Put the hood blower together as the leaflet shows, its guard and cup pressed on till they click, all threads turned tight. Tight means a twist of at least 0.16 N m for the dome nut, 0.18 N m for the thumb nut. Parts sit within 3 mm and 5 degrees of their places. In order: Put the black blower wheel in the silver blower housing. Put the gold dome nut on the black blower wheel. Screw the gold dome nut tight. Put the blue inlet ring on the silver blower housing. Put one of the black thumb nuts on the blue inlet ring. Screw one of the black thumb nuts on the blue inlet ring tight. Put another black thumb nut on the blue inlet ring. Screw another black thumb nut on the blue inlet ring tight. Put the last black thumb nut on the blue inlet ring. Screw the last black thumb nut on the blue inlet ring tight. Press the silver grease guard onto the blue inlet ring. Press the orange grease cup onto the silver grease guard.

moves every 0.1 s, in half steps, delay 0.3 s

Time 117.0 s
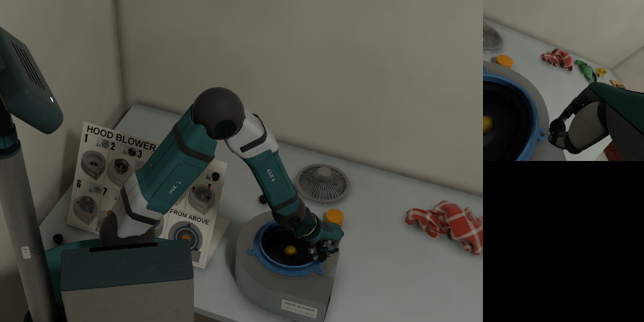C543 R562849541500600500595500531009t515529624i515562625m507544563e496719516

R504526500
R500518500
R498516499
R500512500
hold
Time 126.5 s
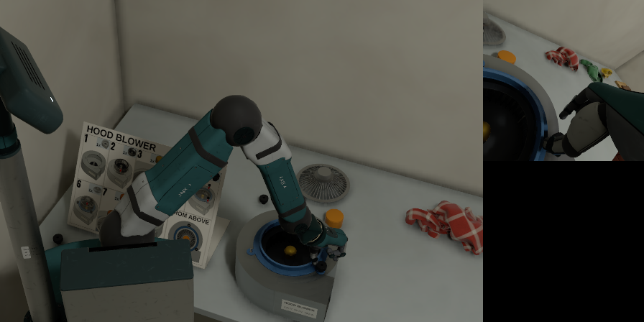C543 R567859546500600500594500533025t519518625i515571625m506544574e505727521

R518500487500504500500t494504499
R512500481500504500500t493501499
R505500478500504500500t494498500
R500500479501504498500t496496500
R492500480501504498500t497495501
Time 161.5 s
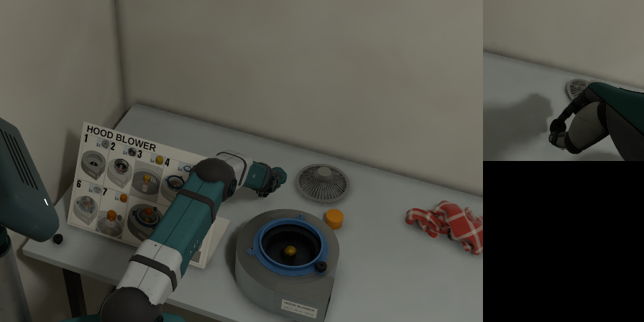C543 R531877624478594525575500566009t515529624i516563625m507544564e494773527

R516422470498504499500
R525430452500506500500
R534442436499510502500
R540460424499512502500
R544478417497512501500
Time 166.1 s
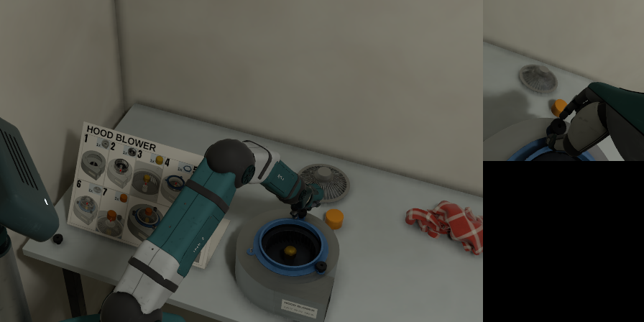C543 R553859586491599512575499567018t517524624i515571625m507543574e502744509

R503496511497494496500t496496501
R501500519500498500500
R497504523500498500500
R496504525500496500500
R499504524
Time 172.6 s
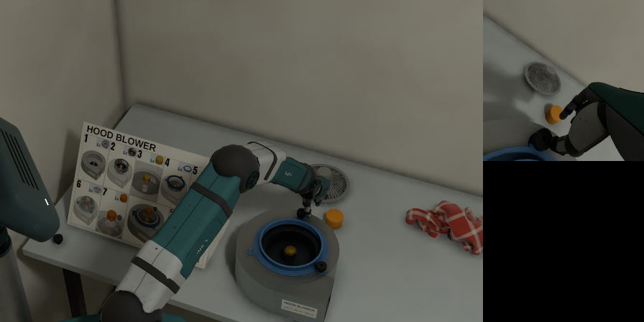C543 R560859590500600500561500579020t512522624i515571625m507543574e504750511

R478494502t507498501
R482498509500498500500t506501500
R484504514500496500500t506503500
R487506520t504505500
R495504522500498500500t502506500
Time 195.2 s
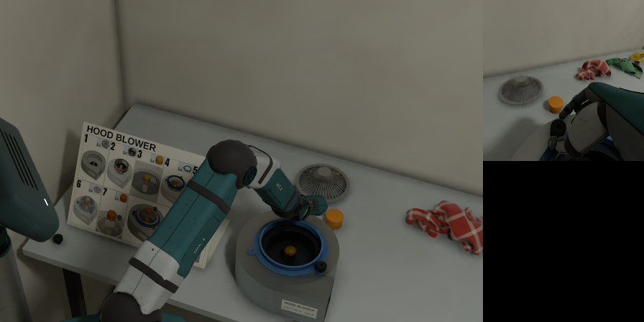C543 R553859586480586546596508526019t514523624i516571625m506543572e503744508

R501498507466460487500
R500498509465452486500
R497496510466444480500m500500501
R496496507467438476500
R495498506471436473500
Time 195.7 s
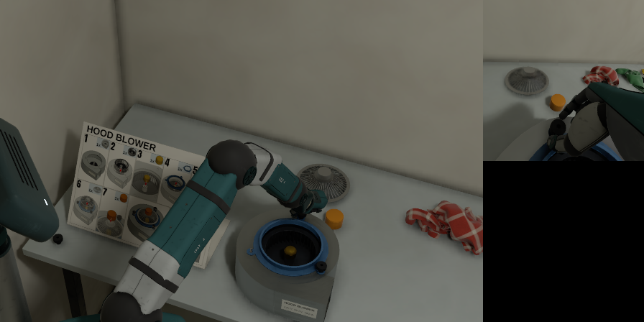C543 R554859586478594526589509544019t515523624i516571625m506543574e503745509

R493502505476434469500
R491502504481434467500
R490502502485438465500
R491502500489444465500
R491502500493450467500
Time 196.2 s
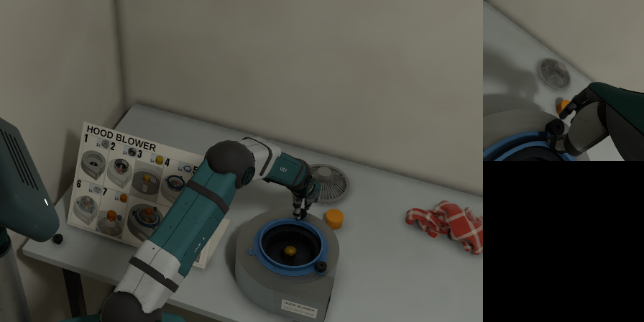C543 R553859586499599489553510584019t515523624i516571625m506543574e502747511

R493502501496458469500
R496502500500470475500i499496500
R498500499500486487500
hold
Ri500496500
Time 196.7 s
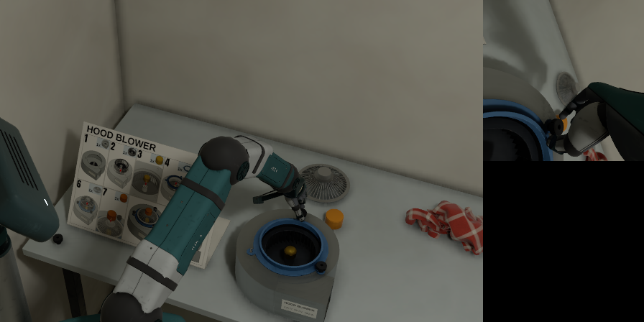C543 R553859587537592488508509599019t515522625i516571625m506543574e499745512

Ri500496500
Ri500496500
Ri500495500
Rt500503500i500498500
Rt501508498i501494498m500500498
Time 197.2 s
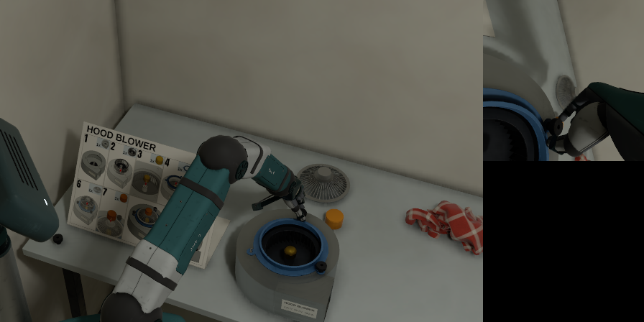C543 R553859586543590491502509600017t515522625i515566625m506543574e499744511

Rm500500497
Rt501509499i501492498
Ri501491498m500500497
Rt501508499i502490498m500500497
Rt501510498i502488497
R501502498500506504500t501511497i502487496m500500498
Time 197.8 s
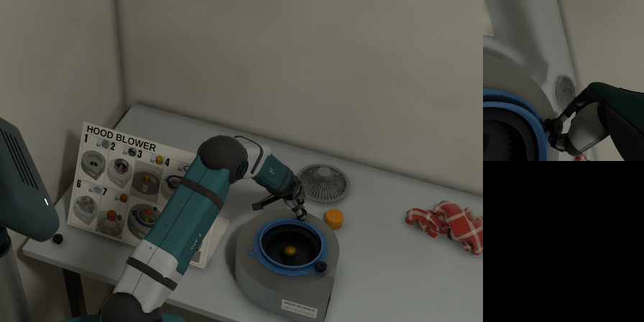C543 R553859587543590491502509600011t515527624i515563625m506543572e499745511

R503500499501518516500t501513497i502486496m500501498
R504500500502532526500i502485495
R507500499504542531500t503514496i503484495m500500498
R509498500506550535500t504516495i502483494m500500498
R510500498511558535500
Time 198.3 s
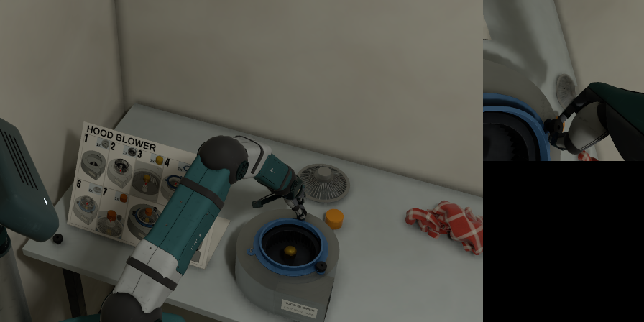C543 R553859587537592489508509599010t514528624i516563625m506544568e499745511

R510500494515564535500t507518495i502481494
R508500493521568534500t509520494i503481493m500500499
R506500492524568531500t511520494i503481493m500500498
R506500489529566527500t513521494i503480493
R504502488533562524500t514522493i504479492
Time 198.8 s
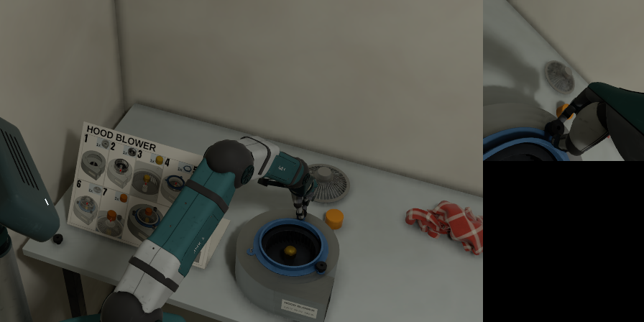C543 R553859587499599489552510585009t509528624i515561625m507544566e502747511

R502502488534556520500
R502504488535548516500t515523493i504478491m500501499
R501504489535540511500
R500504491528530508500
R503502495513514505500t517520494i499476490m500500499
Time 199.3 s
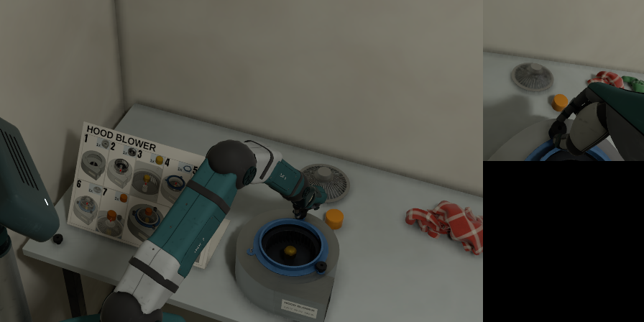C543 R553859586478594524589509545007t508530623i518561626m507544564e503745509

Rt519519494i499476489
R504500497502502501500
R504502497
hold
Rt512512497i501485494
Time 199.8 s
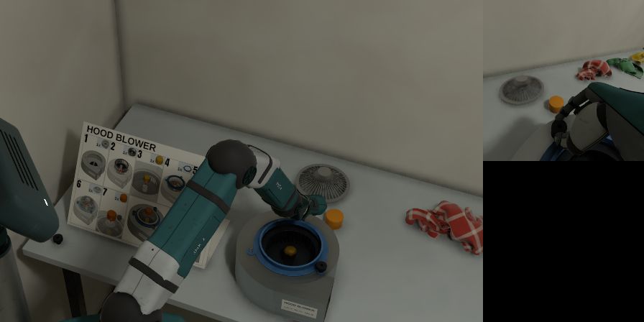C543 R553859586480586546596508527006t507532622i519562626m507545563e503744508

Rt502502500i500497500
Rt500498500i500502500
Rt500496500i499504500
Rt503491501i500509499m500499502
Rt507490502i498508499m500499506
R503498499t508494502i498505499m500498507
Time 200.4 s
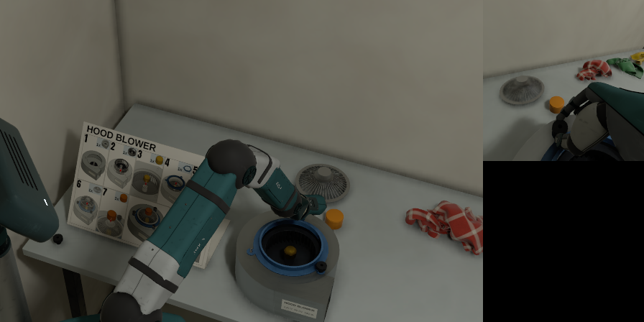C543 R553859586480586546596508527008t505531622i519564627m507545563e503744508

Rt506498501i498500500m500499507
Rt503501500i498498500m500500506
hold
R500500500t501501500
hold
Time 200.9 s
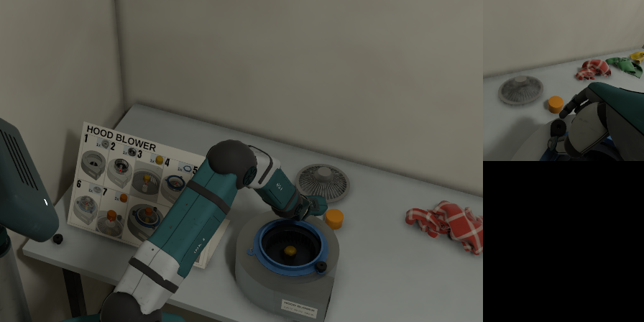C543 R553859586480586547596509526021t513522624i516572625m507543570e503744508

hold
R499498502487486495500m500500501
R500496504473472490500
R501496507467462489500
R498498508465454486500
R498498508466446482500
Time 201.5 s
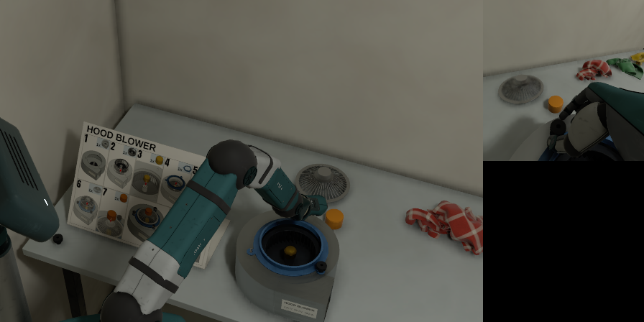C543 R554859586479588542595508530019t515523624i515571626m507543574e503744508

R498498508468442479500
R496498507471436473500
R493500505475434471500
R491500504478434468500
R489500503484436467500
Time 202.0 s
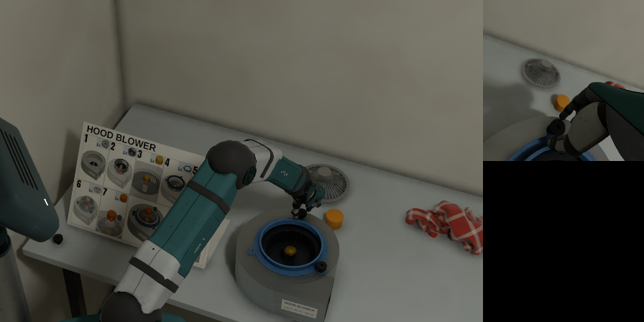C543 R554859586484599503574510566019t515523624i515571626m507543574e503746510

R490502502489442465500
R491502500492448464500
R492502498494456468500
R494500499499466472500t500504500i500494500
R498500499499480484500
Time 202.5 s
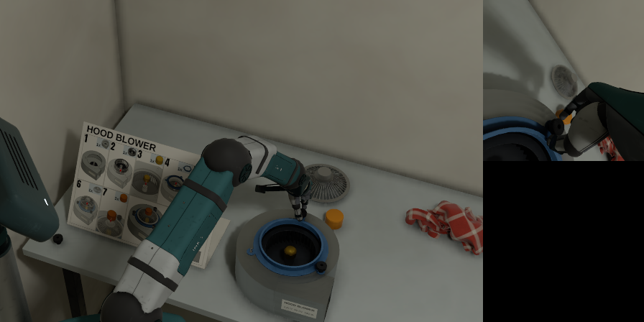C543 R553859586520597485526509596019t515523624i515571626m507543574e500746511

R500500500t500499500i500494500
R500502500500500500500t500498500i500494500
Ri500494500
Rt501503500i501496499
Rt501512498i502490496m500500498
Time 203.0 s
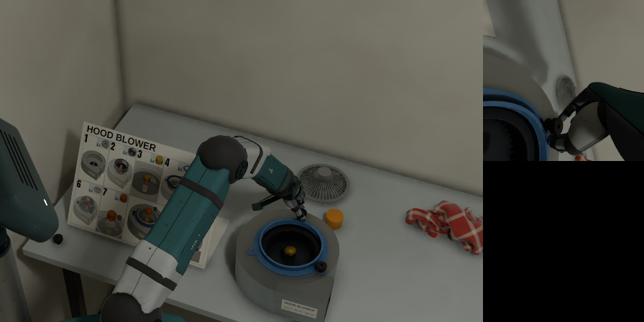C543 R553859586543590491502509600014t515525624i515566626m507543574e499744511

Rt502520495i503482493m500500497
Rt502522493i504478491m500500497
Rm500500497
Rt502520494i504477492m500500497
Ri503477491m500500497
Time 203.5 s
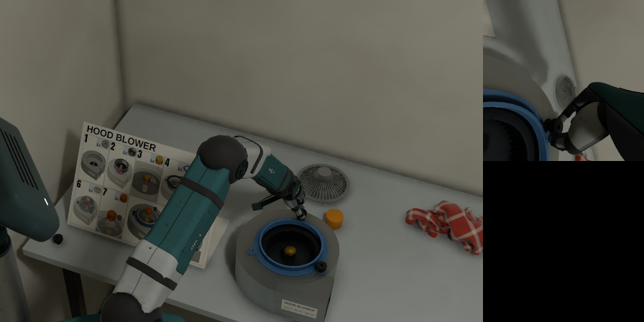C543 R553859587543590491502509600010t515528624i515563625m507544573e499744511

R498500499499502502500m500500497
R501500498501514512500m500500497
R504500500501528523500
R506500501504540531500m500500497
R507498499506550535500
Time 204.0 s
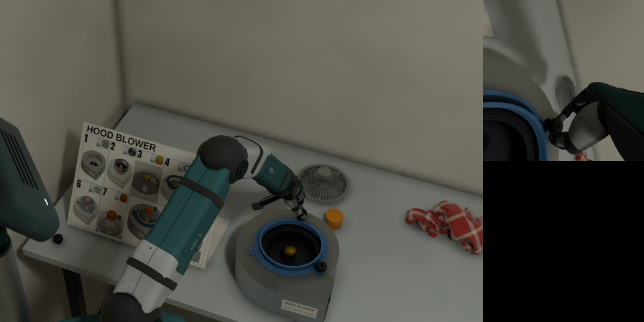C543 R553859587541591490504509600009t515529624i517562625m507544568e499744511

R508498497510556537500t506521493m500501497
R509500496513562536500
R508500493518566534500t511521493i501479491
R509500491523568530500
R508500489529566527500t516521494
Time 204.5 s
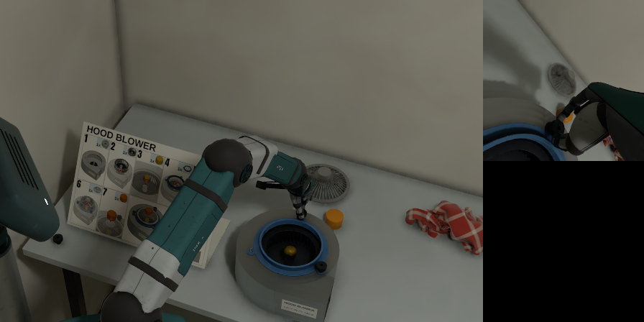C543 R553859587506599487544509589009t509529623i518562625m507544564e501747511

R504502488531562523500
R502502488534558520500
R503502486535552519500
R503502486534542513500t516521493i503480493
R502504488529532509500
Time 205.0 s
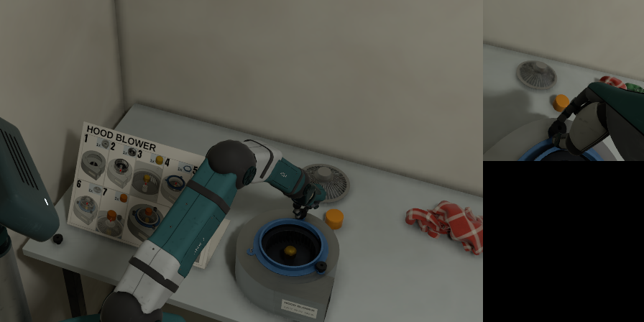C543 R553859587479596518585509551008t509529623i516561625m507545563e503746509

R501502489518518505500
Rt518519494i501478491
hold
R505500496500502500500
Rt512514496i501481493
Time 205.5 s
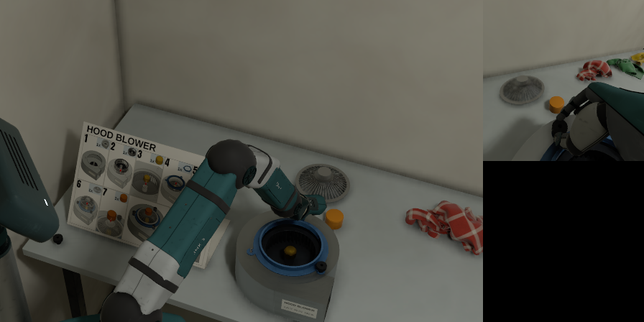C543 R553859586480586546596508527007t508532622i519563626m507545563e503744508

Rt505505499i500494498
Rt500499500i500501500
Rt501497500i500503500
Rt502494501i501505500
Rt506491501i499507499m500499505
Rt507493502i498505499m500498507
Rt505497502i497502500m500499509
Rt503500501i498500500
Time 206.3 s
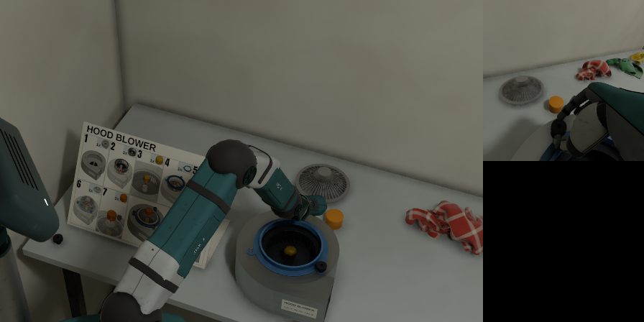C543 R553859585480586546596508526013t508528622i518568626m507545563e503744508

Ri499499500m499501504
R500500500
Rt501500500
Rm500500501
hold
hold
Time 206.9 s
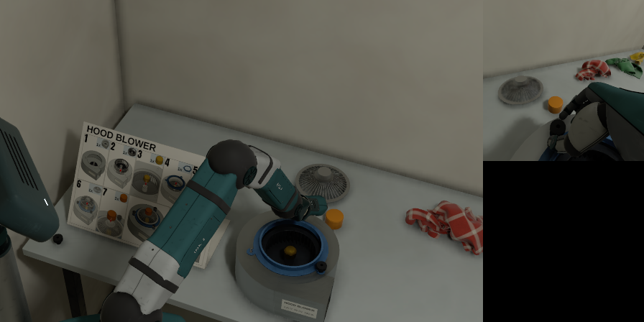C543 R553859585480586547596508526019t514523624i515571625m506544573e503744508

R500472500
R495446497t501497500i500503500
R468446488498494499500
R437460478496488498500t500497500
R416478471496484495500
R403494465494480495500
R399500465494478495500
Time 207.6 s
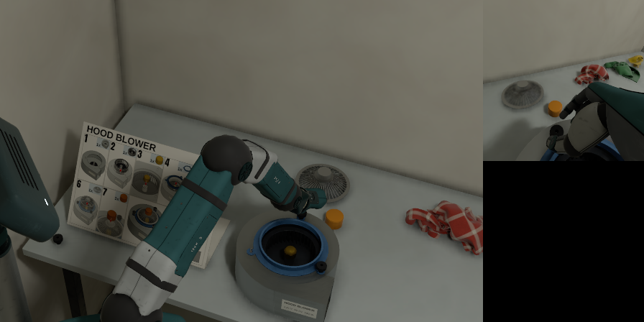C543 R551851584480587546596508528022t515521624i515573625m506543574e500737504

R396500466494478495500
R393500466494476495500
R393502471494474495500
R390504476494472495500
R389506480494470495500
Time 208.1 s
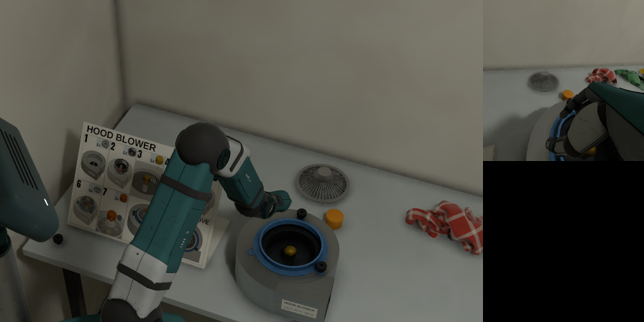C543 R525848574477590538590504544024t515520624i515574625m506544574e488726499

R388510486494468495500
R388512493495466493500
R388514498495464493500
R391514501495464493500
R393516507496462491500
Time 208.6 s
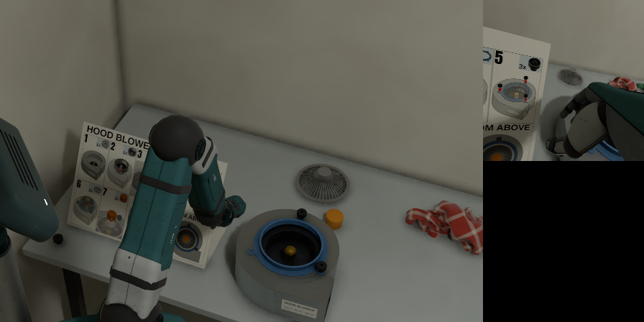C543 R497849567475593526575502566024t515520624i515574625m506544574e477721498

R394518512496462491500
R396520517497464492500
R398520518497464492500
R397522520497464492500
R396522522497464492500
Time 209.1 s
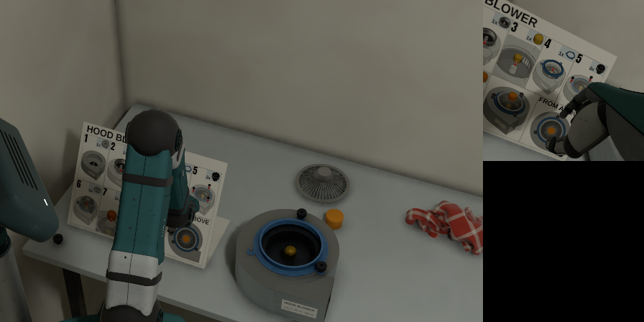C543 R469854566476596513548500588024t515520624i515574625m506544574e466722502

R396522522498464490500
R394522521500464491500
R391524522500464491500
R391524522500464491500
R390524521500464491500
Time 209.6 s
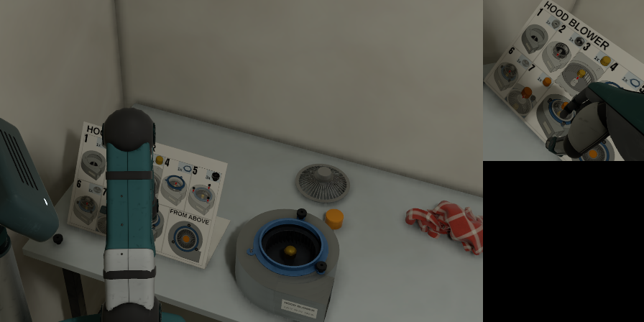C543 R443859571482598504515499599024t515520624i515574625m506544574e454726508

R388524520503464490500
R388524520503464490500
R390524521502468492500
R399522519502470492500
R413518515502474492500
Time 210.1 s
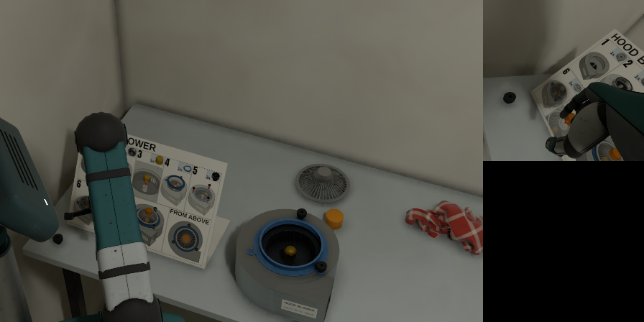C543 R415866577492600499481499598024t515520624i515574625m506544574e439735513

R436512509502482496500
R461508505501490498500
R481504501
hold
hold
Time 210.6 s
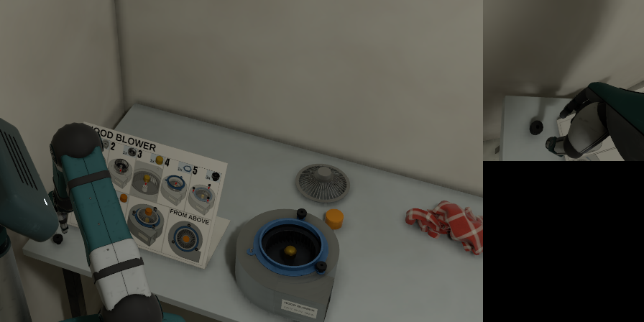C543 R391871582500600500457500590024t515520624i515574625m506544574e427744516

hold
R498518499
R496536498500498500500
R496544500
R496542498
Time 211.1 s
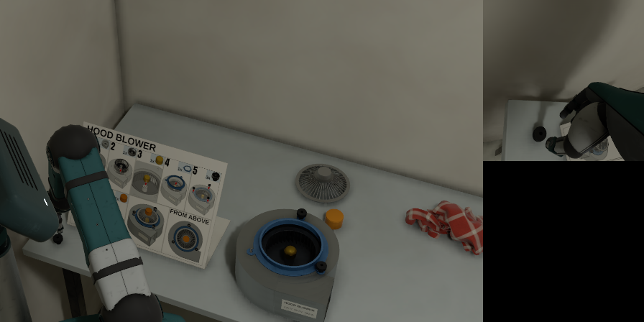C543 R389872582500600500455500589024t515520624i515574625m506544574e426745516

R499536497
R500526500
R502522501
R500520500
R500512500
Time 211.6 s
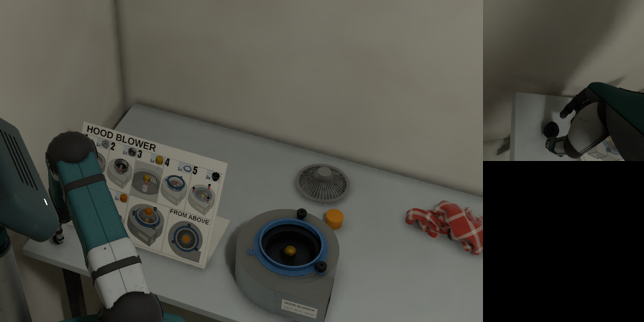C543 R388882581500600500455501589024t515520624i515574625m506544574e424753520

hold
hold
Rt500505500i500495500
hold
Rt500505500i500495500
Rt500504500i500495500
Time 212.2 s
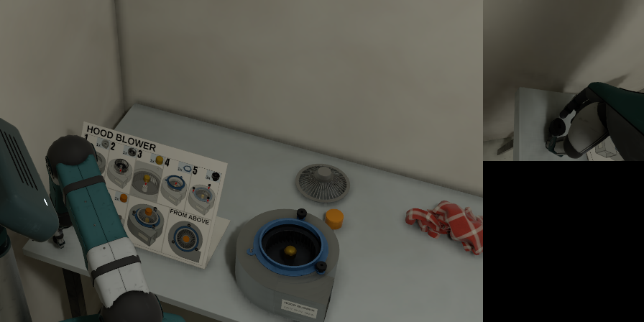C543 R388886581500600500455500589024t515520624i515574625m506544574e423756521

Rt500504500i500495500
Rt500504500i500495500
Rt500504500i500495500
Rt500501500i500495500
Rt500504499i500495498
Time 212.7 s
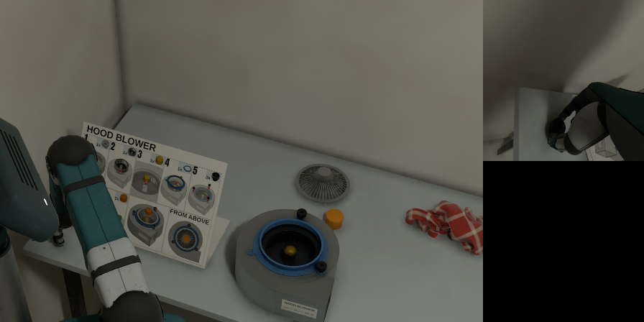C543 R388886581500600500455500589013t515526624i516567626m506544574e423756521

Rt501511497i501489496m500500497
Rt501517495i502486495
Rt501516495m500500497
Ri502486496m500500497
Rm500500497
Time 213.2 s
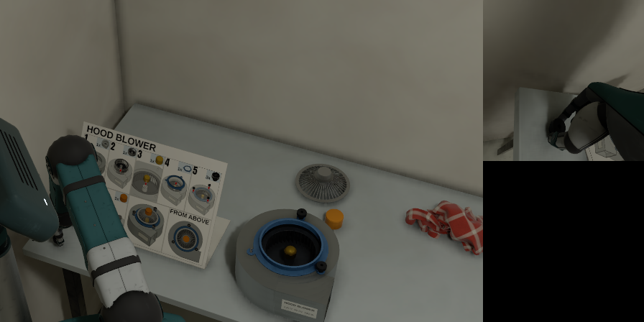C543 R388886581500600500455500589010t515528624i515563625m506544574e423756521

Rm500500497
hold
Ri503484495m500500497
R500496500
R503474499
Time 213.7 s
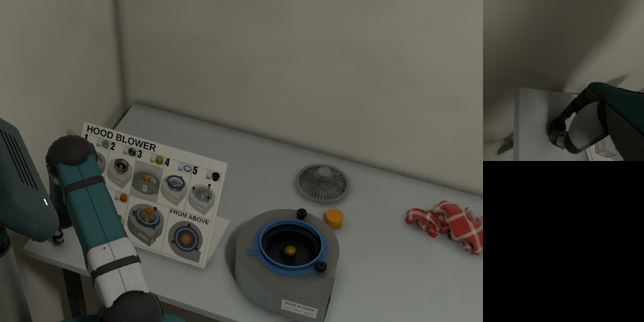C543 R388886581500600500455500589008t516530624i515564625m506544568e423756521

R510452498m500500497
R540452492500506500500
R574462485500512500500
R591470482500516500500m500501499
R597472483500518500500
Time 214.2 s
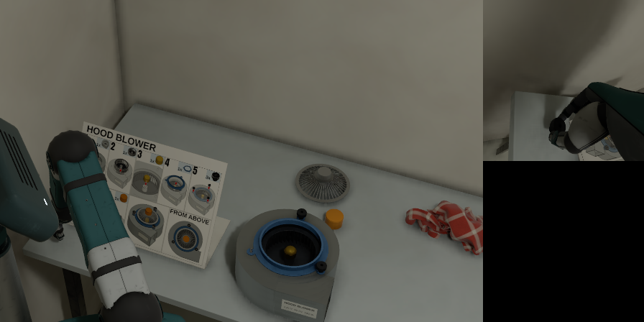C543 R390880581500600500455500589009t515530624i516563625m506544565e424751519

R600474482500518500500
R600474482498518499500
R600474482498518499500
R600474482498520499500
R602474482500520500500
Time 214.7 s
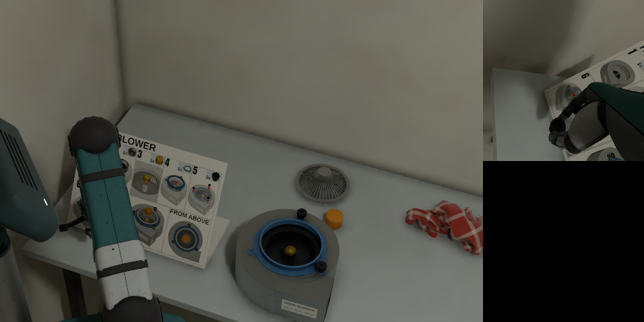C543 R415871576500600501470499595009t515530624i516563625m506545563e437739516

R601474483501520498500
R601474483498522499500
R601474483498524499500
R604474483500524500500
R605474481501524498500
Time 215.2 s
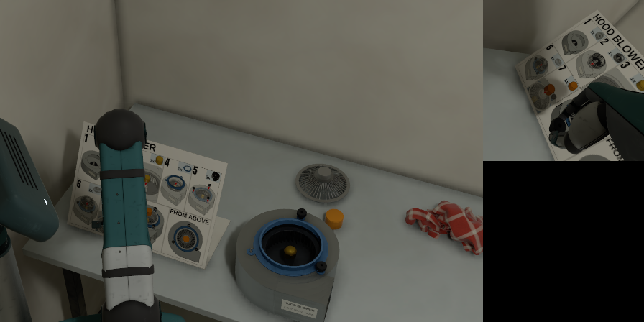C543 R441864571500600501489499599009t515530624i516563625m506545563e451730512

R602474482498524499500
R602474482498524499500
R602474482499524497500
R604474483501524498500
R605474481500526500500
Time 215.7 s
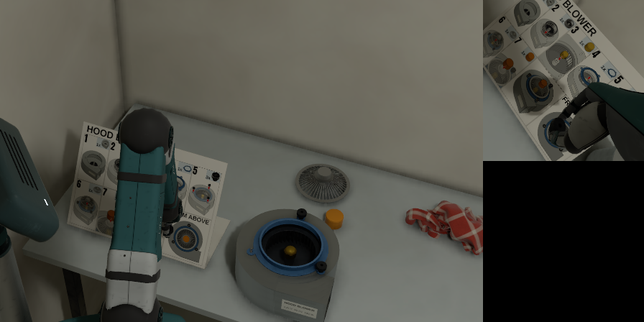C543 R468857566499600500513500599009t515530624i516563625m506545563e463723504

R605474481498526499500
R605472481498524499500
R603474480501524498500
R603480480501522498500
R596490481498520499500
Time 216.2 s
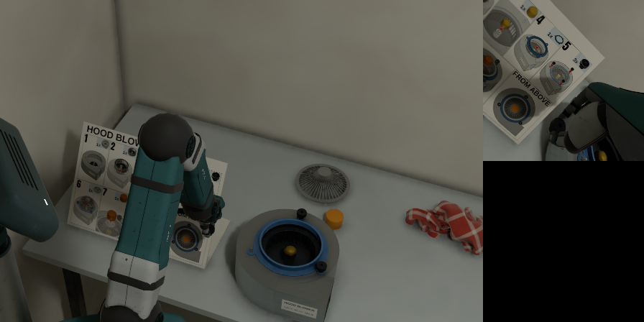C543 R495850561499600500535500594009t515530624i516563625m506545563e474719496

R573508486500516500500
R546522490500510500500
R525518495
hold
R504500497501500498500
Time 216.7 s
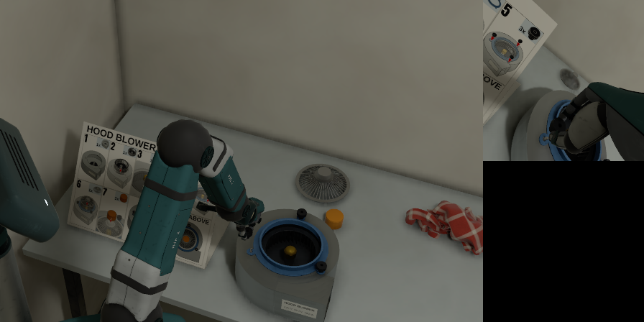C543 R517848556499600500552500585009t515530624i516563625m506545563e482718492

hold
hold
hold
hold
R499516497
R498532495
